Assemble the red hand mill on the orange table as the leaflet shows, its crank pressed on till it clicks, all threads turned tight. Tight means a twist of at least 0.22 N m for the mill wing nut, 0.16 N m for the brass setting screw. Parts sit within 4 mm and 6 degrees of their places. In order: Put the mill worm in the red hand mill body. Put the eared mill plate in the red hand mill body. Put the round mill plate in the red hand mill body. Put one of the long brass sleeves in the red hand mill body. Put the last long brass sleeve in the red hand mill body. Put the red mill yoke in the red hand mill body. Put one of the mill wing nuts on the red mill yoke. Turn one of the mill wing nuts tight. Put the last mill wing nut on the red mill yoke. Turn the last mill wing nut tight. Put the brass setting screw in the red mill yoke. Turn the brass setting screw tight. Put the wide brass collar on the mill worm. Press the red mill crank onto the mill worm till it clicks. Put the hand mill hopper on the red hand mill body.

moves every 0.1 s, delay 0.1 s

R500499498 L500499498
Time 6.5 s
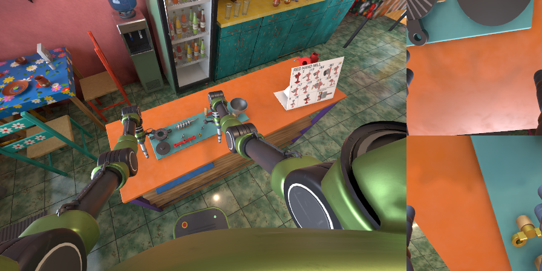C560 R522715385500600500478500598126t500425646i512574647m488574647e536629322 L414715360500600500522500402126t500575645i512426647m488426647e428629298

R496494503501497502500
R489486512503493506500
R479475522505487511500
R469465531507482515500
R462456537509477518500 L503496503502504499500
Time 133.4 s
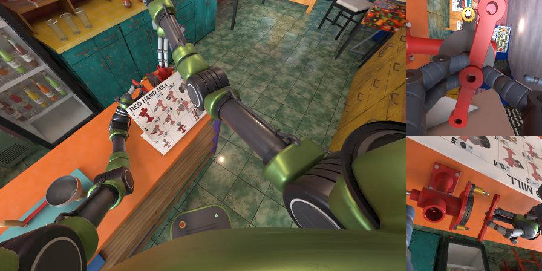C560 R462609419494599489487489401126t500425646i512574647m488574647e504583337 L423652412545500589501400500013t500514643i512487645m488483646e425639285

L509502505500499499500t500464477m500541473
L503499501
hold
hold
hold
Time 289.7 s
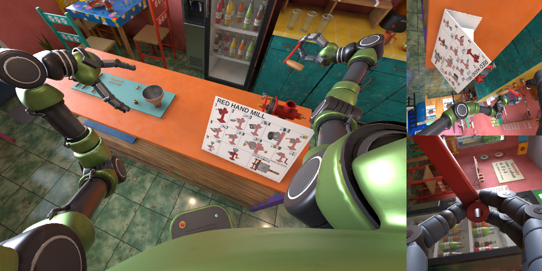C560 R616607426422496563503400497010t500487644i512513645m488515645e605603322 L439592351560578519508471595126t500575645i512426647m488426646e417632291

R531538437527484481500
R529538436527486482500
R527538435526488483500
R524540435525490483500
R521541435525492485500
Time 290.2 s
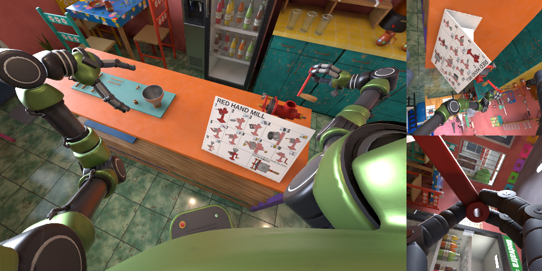C560 R629624399410498544481412457010t500487644i512513645m488515645e610614308 L438592351560578519508471595126t500575645i512426647m488426646e417632291

R517543435524494486500
R513544435523496488500
R508545435522497489500
R501545439520499492500i500465477m500466479
R493542447517500495500
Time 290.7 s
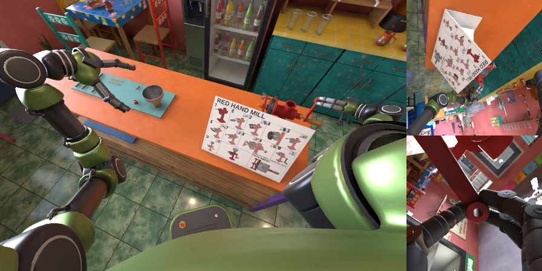C560 R635643372407502537470436429010t500487644i512513645m488515645e607629291 L438592351560578519508471595126t500575645i512426647m488426646e417632291

R483531464512501498500
R478518482507501499500
R482508494
hold
hold
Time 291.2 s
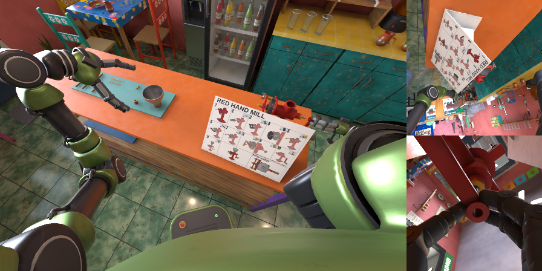C560 R629654361408500539467448421010t500487644i512513645m488514645e598639284 L438592351560578519508471595126t500575645i512426647m488426646e417632292

hold
hold
hold
hold
hold
hold
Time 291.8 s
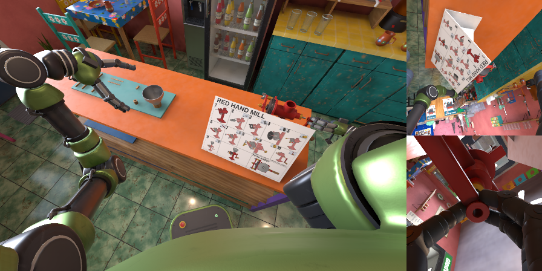C560 R629654361408500539467448421010t500487644i512513645m488514645e598638284 L438592351560578519508471595126t500575645i512426647m488426646e417632292

R499499500
hold
hold
R499498499
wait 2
R498498499503500498500
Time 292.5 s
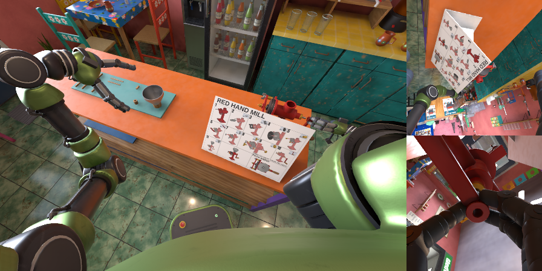C560 R629654361408500539467448421010t500487644i512513645m488514645e598638284 L438592351560578519508471595126t500575645i512426647m488426646e417632292

R497498499505501496500
R496498499507502495500
R496498499507502495500
R495498500
R494499501503501498500
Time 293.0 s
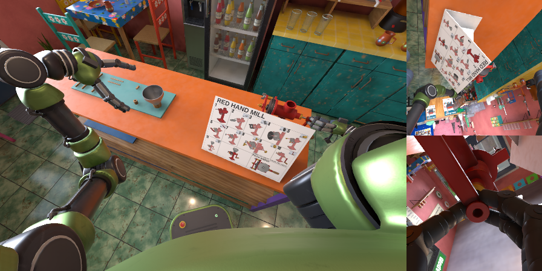C560 R628654361409502540463456418010t500487644i512513645m488514645e596640283 L438592351560578519508471595126t500575645i512426647m488426646e417632292

R494499501
R494499501
R495498500
hold
hold
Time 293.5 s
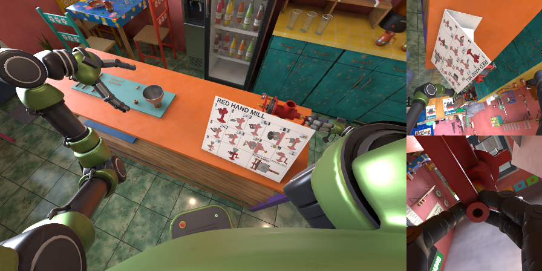C560 R626654362409502541462458418010t500487644i512513645m488514645e594641283 L438592351560578519508471595126t500575645i512426647m488426646e417632292

hold
hold
hold
hold
hold
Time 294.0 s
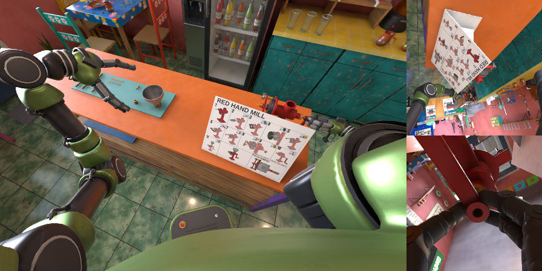C560 R626654362409502541462458418010t500487644i512513645m488514645e594641283 L438592351560578519508471595126t500575645i512426647m488426646e417632291

R494499501
R489499502
R486498504
R485498504
R484498505
